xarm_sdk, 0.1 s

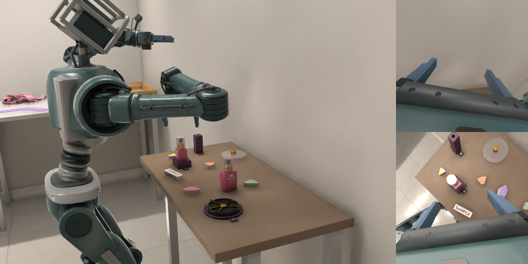R 358 -4 201, 25 36 -90, 81 -58 0, 110. L 403 204 501, 91 -40 -7, -40 -91 11, 110. Base. Camera -140 -1397 595, 36 89 -28, 92 -39 -4
right.set_servo_cartesian([358.2, -4.2, 201.2, -180.0, -25.9, 54.5])
right.set_gripper_position(850)
left.set_servo_cartesian([402.6, 203.8, 501.2, 122.0, -82.5, 34.3])
left.set_gripper_position(850)
base.move(0.0, 0.0, 0.0)

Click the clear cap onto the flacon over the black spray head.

finish()
